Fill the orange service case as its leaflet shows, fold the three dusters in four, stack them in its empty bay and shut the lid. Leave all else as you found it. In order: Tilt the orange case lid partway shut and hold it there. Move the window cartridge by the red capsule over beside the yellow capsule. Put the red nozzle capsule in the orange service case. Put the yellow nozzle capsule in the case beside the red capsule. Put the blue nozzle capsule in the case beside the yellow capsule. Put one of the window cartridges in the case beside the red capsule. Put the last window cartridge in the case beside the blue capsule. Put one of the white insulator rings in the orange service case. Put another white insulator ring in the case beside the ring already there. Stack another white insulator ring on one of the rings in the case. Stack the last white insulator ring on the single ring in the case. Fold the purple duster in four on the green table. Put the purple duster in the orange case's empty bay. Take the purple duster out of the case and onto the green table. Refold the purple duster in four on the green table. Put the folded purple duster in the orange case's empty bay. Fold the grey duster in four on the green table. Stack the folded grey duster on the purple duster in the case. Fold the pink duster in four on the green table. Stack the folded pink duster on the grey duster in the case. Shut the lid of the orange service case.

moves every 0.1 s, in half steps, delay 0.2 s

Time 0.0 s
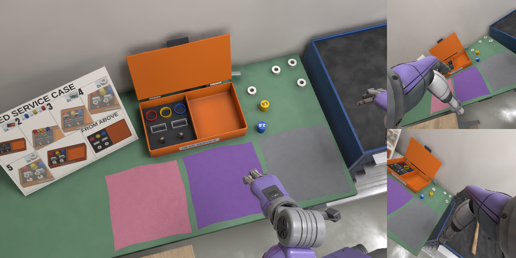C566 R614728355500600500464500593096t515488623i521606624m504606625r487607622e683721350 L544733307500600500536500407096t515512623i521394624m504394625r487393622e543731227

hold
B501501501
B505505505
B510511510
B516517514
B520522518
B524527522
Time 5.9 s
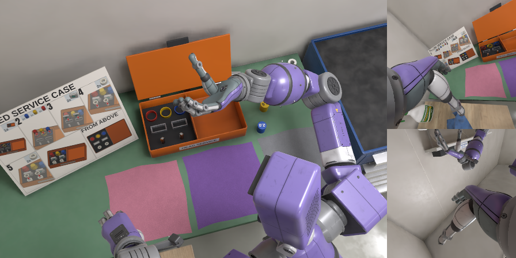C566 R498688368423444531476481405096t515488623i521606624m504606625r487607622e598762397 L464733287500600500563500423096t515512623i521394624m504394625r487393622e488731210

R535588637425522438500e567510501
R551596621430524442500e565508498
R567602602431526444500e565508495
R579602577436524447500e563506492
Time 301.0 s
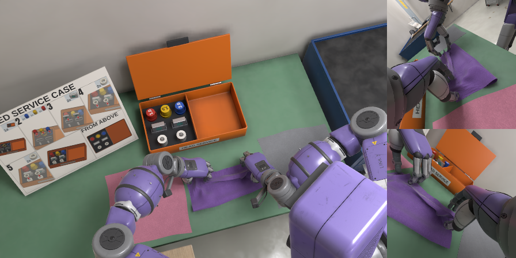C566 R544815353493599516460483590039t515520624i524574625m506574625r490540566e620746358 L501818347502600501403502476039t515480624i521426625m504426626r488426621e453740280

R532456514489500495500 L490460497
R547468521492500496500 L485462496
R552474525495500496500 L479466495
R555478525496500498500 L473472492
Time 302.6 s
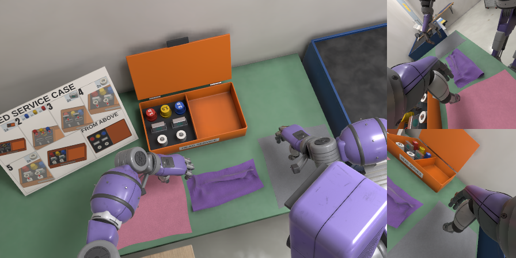C566 R572797365499600502460498592048t515515624i524578625m506578625r490540566e654728349 L485799342502600501403502476047t515484624i521422625m504422626r488422621e448732270

R448518468501508502500t500507500i500489500m500489500
R449518470503508500500t500504500i500495500m500495500
R450518467503508500500i500499500m500499500
R451520469501508502500t500506498i499498499m500498499r500500499
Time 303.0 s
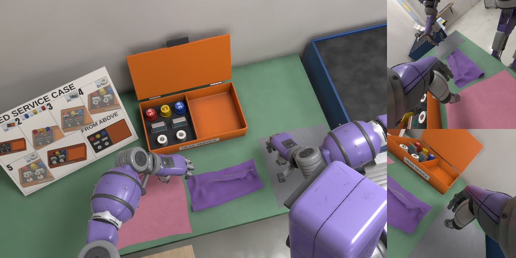C566 R560801358499600504466496594024t515527625i524565625m506566625r490540566e638732356 L485799342501600501403502476047t515484624i521422625m504422626r488422621e448732270

R448520468501508502500t500501500i500499500m500499500r499500500e419526513
R448522471502508499500t500505499i500497500m500497500r500500499e418524509
R449526473502506499500t501508498i500496499m500496499r500500497e422528504
R455534478503506500500t500501500i500499500m500499500r501500500e433534499
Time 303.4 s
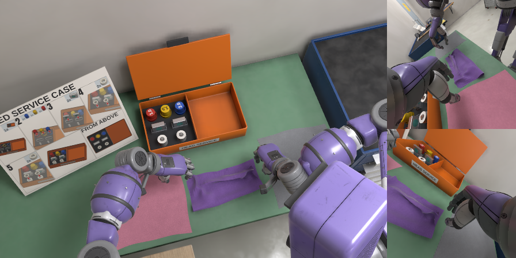C566 R551805352498600505471495595020t515530624i524564625m506565625r490540566e621738360 L485799342501600501403502476047t515484624i521422625m504422626r488422621e448732270

R458540483504506502500t500496501i500502501m500501501r500500501
R469546490i500503501m500502501r500500502
R478552493500502500500
R490538497500502500500
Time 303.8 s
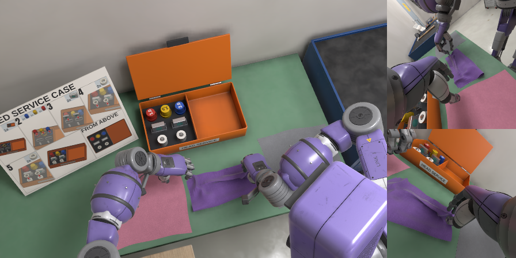C566 R541814348498600507475493597018t515530624i524564626m506564625r490540566e609746359 L485799342501600501403502476047t515484624i521422625m504422626r488422621e448732270

R497520500
R500510500
R500508500
hold
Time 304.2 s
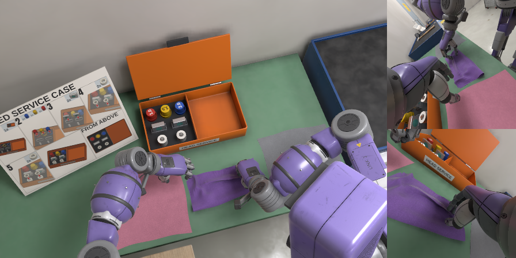C566 R539819348499600507476493597020t515529624i524564625m506564625r490540566e607750357 L485799342501600501403502476047t515484624i521422625m504422626r488422621e448732270

hold
hold
Ri499503499m499503499
Ri499505501m499504500
Ri499506501m499504500
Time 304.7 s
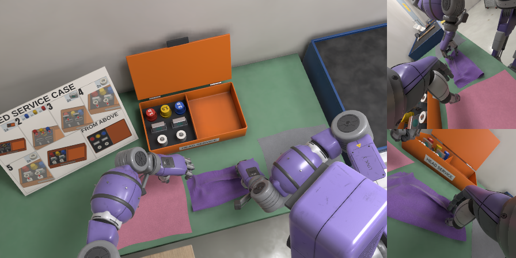C566 R539819347498600507476493597020t515529624i523565625m506565625r490540566e607750357 L485799342501600501403502476047t515484624i521422625m504422626r488422621e448732270

Ri499507501m499505501
Ri498505500m499505500
Ri498505500m499505500
Ri499505500m499505500
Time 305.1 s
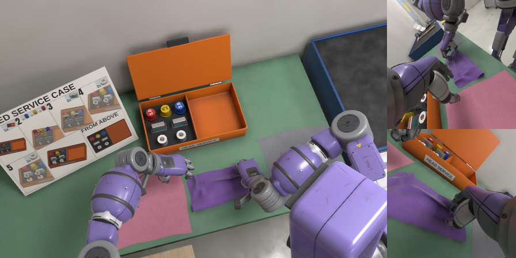C566 R539819347498600507476493597027t515529624i522573626m505571625r490540566e607750357 L485799342501600501403502476047t515484624i521422625m504422626r488422621e448732270

Ri500505500m500505501
Ri500505500m500505501
Ri500505500m500505500
Ri500505500m500505500
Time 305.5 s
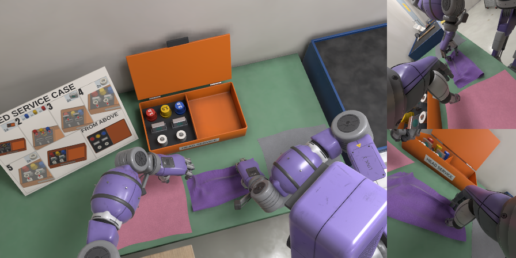C566 R539819347498600507476493597033t515529624i521579626m504577626r490540566e607750357 L485799342501600501403502476047t515484624i521422625m504422626r488422621e448732270

Ri500505500m500505500
Ri500504499m500505500
R501500502i500504499m500505499
R501492502m500505499e498490504
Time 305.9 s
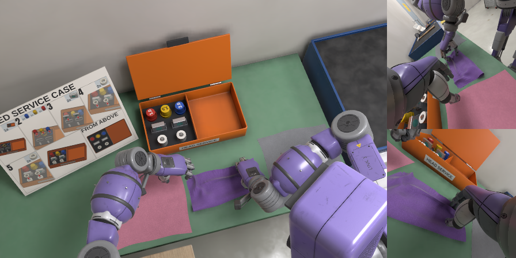C566 R539819347498600507476493597040t515529624i521585626m504583626r490540566e607750357 L485799342501600501403502476047t515484624i521422625m504422626r488422621e448732270

R501478502i500502500m500504500e499482506
R506462501e506476505
R512452504e517470507
R533454516500498500500e543464509
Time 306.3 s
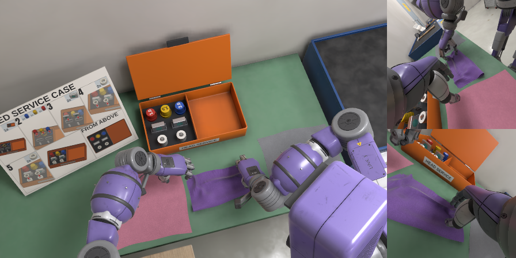C566 R540815348498600507476493597044t515529624i521588625m504588625r490540566e608747358 L485799342501600501403502476047t515484624i521422625m504422626r488422621e448732270

R551460527497494500500e572460508
R563462534497494500500e590456503
R566464534497494500500
R565466533496494498500
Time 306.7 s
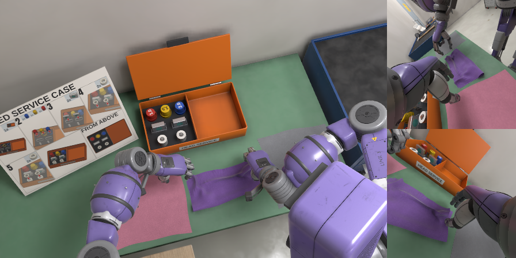C566 R549806352498600506473494596044t515529624i521588625m504588625r490540566e621738360 L485799342502600501403502476047t515484624i521422625m504422626r488422621e448732270

R566472531496494498500
R569476532497494500500e598468470
R574484531499494498500e598472462
R575488530499494498500e597482454
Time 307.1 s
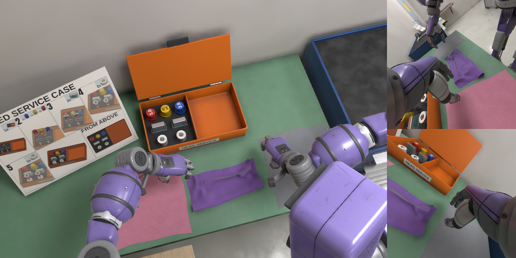C566 R563800359499600503469496595044t515529624i521588625m504588625r490540566e642731355 L485799342502600501403502476047t515484624i521422625m504422626r488422621e448732270

R574492528499494498500e594488446
R574494528498494501500e590492436
R574494528498494501500e584494431
R577496529499494498500
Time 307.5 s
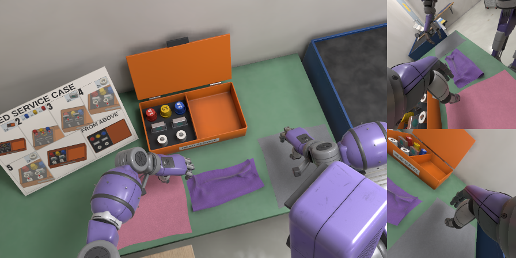C566 R579798365499600503464497593044t515529624i521588625m504588625r490540566e661728343 L485799342502600501403502476047t515484624i521422625m504422626r488422621e448732270

R571492528
R546496516500498500500
hold
hold
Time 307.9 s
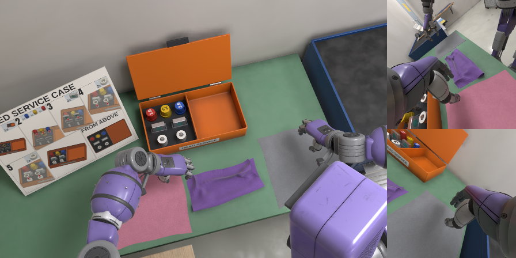C566 R593797370499600502461498592044t515529624i521588625m504588625r490540566e674728330 L485799342502600501403502476047t515484624i521422625m504422626r488422621e448732270

R498500501
L504500499t500502500i500498500m500498500r500498500
L527502500500498500500t500508500i500493500m500493500r500492500
L551504503500496500500t500510500i500490500m500490500r500490500
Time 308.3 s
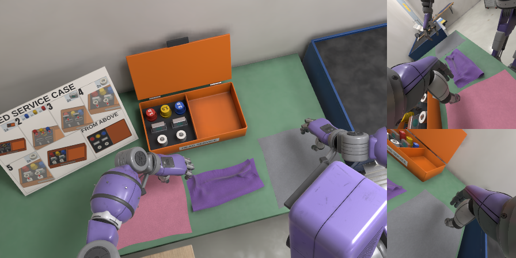C566 R593797370499600502461498592044t515529624i521588625m504588625r490540566e675728330 L485799342502600501403502476048t515485624i521421625m504421626r488421621e448732270

L567506504500496500500
L567504504500494500500e507496520
L567504504499494498500i500499500e508494521
L567504504e508494526
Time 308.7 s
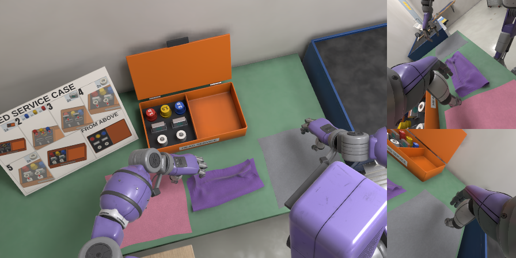C566 R593796370499600502461498592044t515529624i521588625m504588625r490540566e675728330 L499800343501600501404501472067t515494624i521412625m504412626r488412621e449732273

R500502500 L568508503500496500500
L566510503500494500500
L563514502
L560526502502496499500
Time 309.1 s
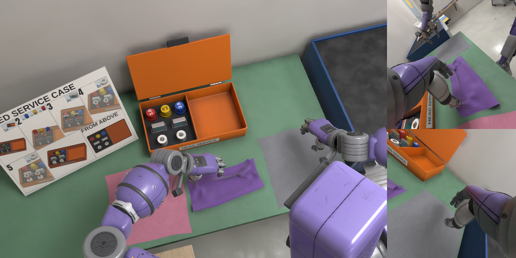C566 R593797370499600502461498592044t515529624i521588625m504588625r490540566e675729330 L512802344501600500405501469068t515495624i521411625m504412626r488411621e452731279

L547542501
L534554500e517520527
L522562499e516524523
L512560499
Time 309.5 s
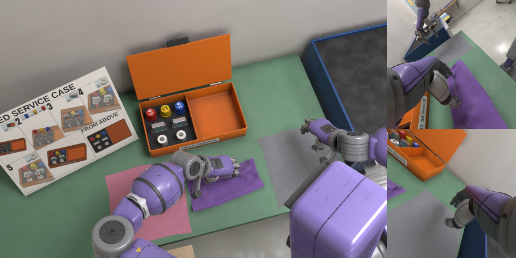C566 R593797370499600502461498592044t515529624i521588625m504588625r490540566e675729330 L523812344502600501406502467068t515495624i521411625m504412626r488411621e455734285

L504544499
L500524500
L498512501
L500508500
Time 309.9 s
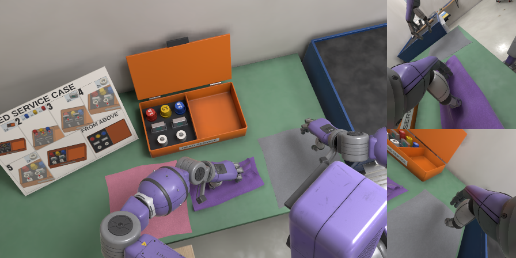C566 R593797370499600502461498592044t515529624i521588625m504588625r490540566e674729330 L524819344502600501406502467068t515495624i521411625m504412625r488411621e457739287

L500506500
hold
hold
Lt500494500i500506500m500505500r500505500
hold
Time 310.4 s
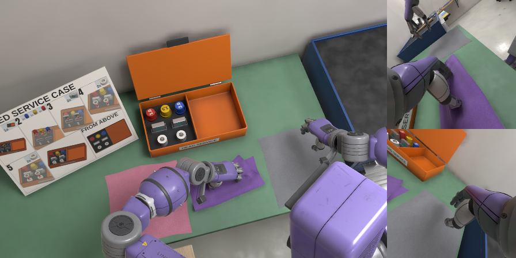C566 R593797370499600502461498592044t515529624i521588625m504588625r490540566e674729330 L524820344501600501406502467069t515495624i521411625m504412625r488411621e457739288

Li500506500m500505500r500505500
Lt500494500i500505500m500505500r500505500
Li500505500m500505500r500505500
Lt500494500i500505500m500505500r500505500
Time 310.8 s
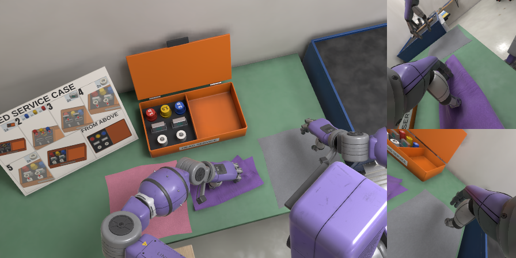C566 R593797370499600502461498592044t515529624i521588625m504588625r490540566e674729330 L524820344501600501406502467060t515493624i521419625m504417625r488417621e457739288

Lt500494500i500505500m500505500r500505500
Li500505500m500505500r500505500
Lt500494500i500505500m500505500r500505500
Lt500494500i500505500m500505500r500505500
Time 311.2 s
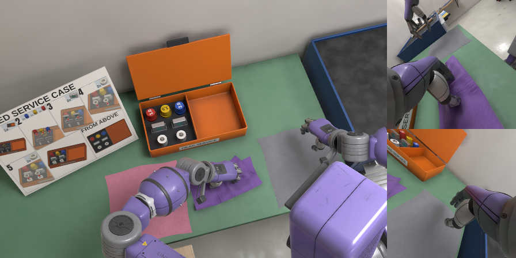C566 R593797370499600502461498592044t515529624i521588625m504588625r490540566e674729330 L524820344501600501406502467051t515489624i521425625m504422625r488424621e457739288

Li500504500m500505500r500505500
Lt500494500i500504500m500505500r500504500
Li500504500m500505500r500504500
Lt500494500i500504500m500505500r500504500
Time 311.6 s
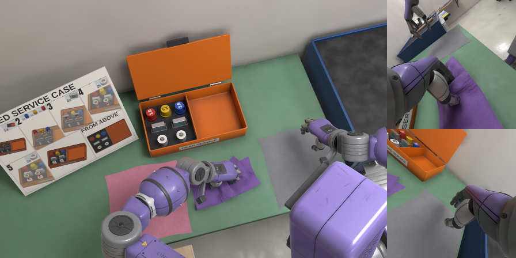C566 R593797370499600502461498592044t515529624i521588625m504588625r490540566e674729330 L524820344501600501406502467042t515486624i521430625m504428625r488430621e457739288

Li500504500m500505500r500504500
Lt501494500i500504500m500505500r500504500
Lt501494500i500504500m500505500r500504500
Li500504500m500505500r500504500
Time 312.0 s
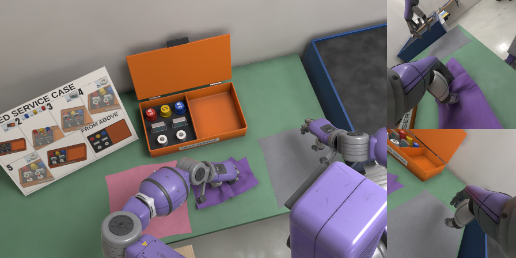C566 R593797370499600502461498592044t515529624i521588625m504588625r490540566e675729330 L524820344501600501406502467033t514483624i521435625m504434625r488435621e457739288

Lt500494500i500505500m500505500r500504500
Lt500494500i500505500m500505500r500504500
Lt500494500i500505500m500505500r500504500
Lt500494500i500505500m500505500r500504500
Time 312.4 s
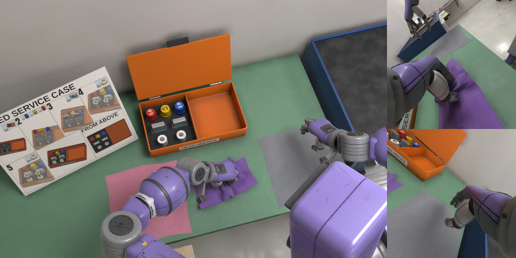C566 R593797370499600502461498592044t515529624i521588625m504588625r490540566e675729330 L524820344501600501406502467022t514478624i521442625m504440625r488440621e457739288

Lt501493500i500505500m500505500r500504500
Lt501493500i500506500m500505500r500504500
Lt501493500i500506500m500506500r500504500
Lt500492500i500506499m500506500r500505500
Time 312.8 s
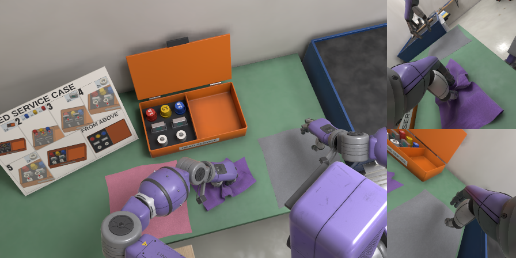C566 R593797370499600502461498592044t515529624i521588625m504588625r490540566e675729330 L524820344501600501406502467014t515474625i521446626m504445626r488445621e457739288

Lt500492500i500505499m500506500r500505500
Lt500492500i500503499m500506500r500505500
Lt501492498i500503499m500502499r500504500
Lt501487497i499506498m500504498
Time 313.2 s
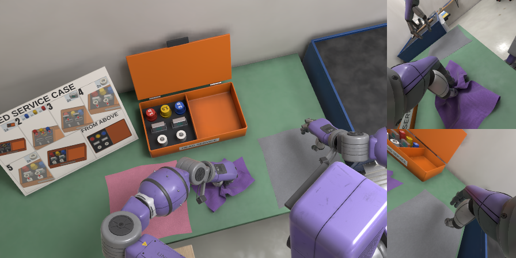C566 R593797370499600502461498592044t515529624i521588625m504588625r490540566e675729330 L524819344502600501406502467005t515471626i521452625m504450627r488450622e457739288

Lt501483495i499508497m500505497
hold
hold
hold
hold
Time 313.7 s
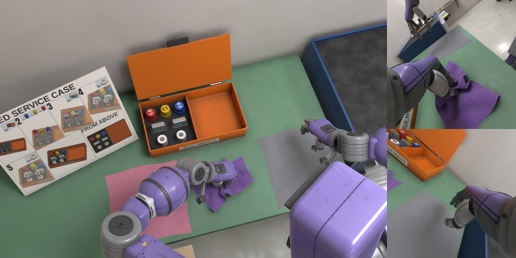C566 R593797370499600502461498592044t515529624i521588625m504588625r490540566e674729330 L524819344501600501406502467003t515469625i521453625m503450626r488453622e457739287

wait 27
L500498497t502479493i499509496m501507497
L500488497t502474491i498512494m502508496
L500478500
L500476500m501507496
L500476500
L500474500
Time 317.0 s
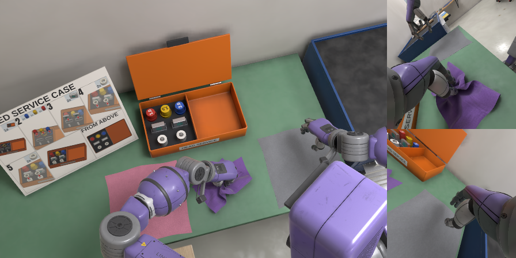C566 R593797370499600502461498592044t515529624i521588625m504588625r490540566e675729330 L524816344502600501406502467001t516468625i523453625m505451626r488453622e456737287

L500466500500498500500
L500458503500494500500e495470496
L500454503500492500500e495466496
L500452503497492500500e497468495
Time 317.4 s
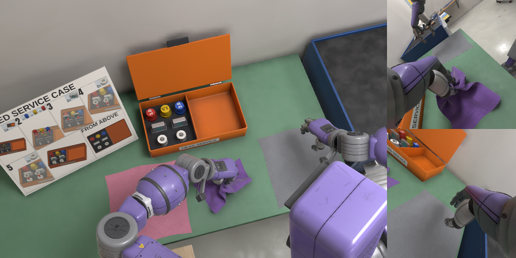C566 R593797370499600502461498592044t515529624i521588625m504588625r490540566e675729330 L524810344502600501406502466001t516468625i523453625m503451626r488453622e455733286

L500454503497494500500t502475491e495474493
L499454506500492500500e495472493
L500460507500484500500
L502458513500474500500
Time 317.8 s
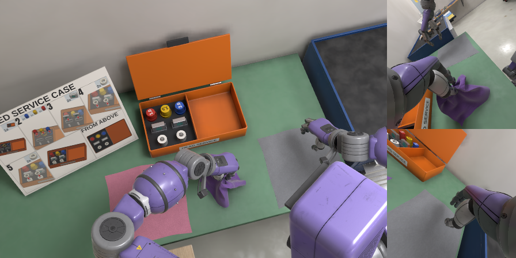C566 R593797370499600502461498592044t515529624i521588625m504588625r490540566e675729330 L523799345502600501408502460001t516468625i523453625m503451626r488453622e454727284

L503470515500468500500
L503480518500466500500
L503488518500466500500
L502492520500466500500e510474510
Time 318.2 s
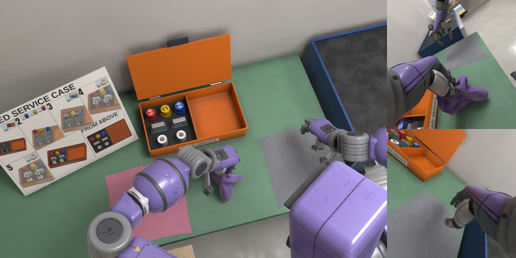C566 R593797370499600502461498592044t515529624i521588625m504588625r490540566e675729330 L524793347501600501417502444001t516468625i523453625m503451626r488453622e454720284

L504494519500464500500
L504494519500464500500
L503496518500464500500
L504494519500464500500
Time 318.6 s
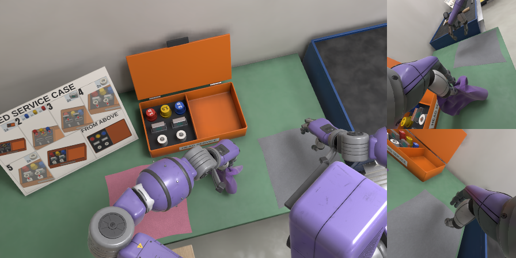C566 R593797370499600502461498592044t515529624i521588625m504588625r490540566e674728330 L524791351501600501434502425001t515468625i523453625m503451626r488453622e456717286

L504496519500464500500
L503496522500466500500
L503496525502464499500
L503498525502464499500e515506524
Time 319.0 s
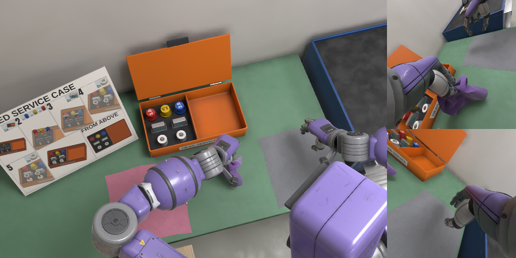C566 R593797370499600502461498592044t515529624i521588625m504588625r490540566e674728330 L525790355501600501455501410001t515468625i523453625m503451626r488453622e458719289

L503500525500464500500
L503500525501466502500
L501498526501464502500
L501500526500464500500
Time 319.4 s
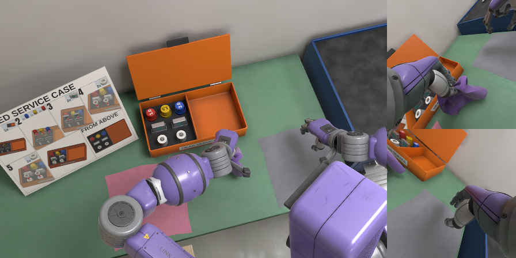C566 R593797370499600502461498592044t515529624i521588625m504588625r490540566e675729330 L526790361501600502480502402001t515468625i523453625m503451626r488453622e461720295

L503500525500466500500
L504500527500466500500
L501500526500464500500e533498533
L502500523500468500500
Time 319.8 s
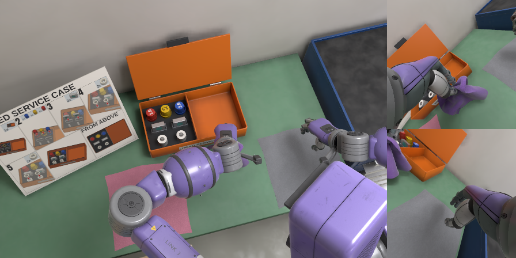C566 R593797370499600502461498592044t515529624i521588625m504588625r490540566e675729330 L526789366500600502506502400001t514468625i523453625m503451626r488453622e467722301

L502500516501480502500
hold
hold
hold
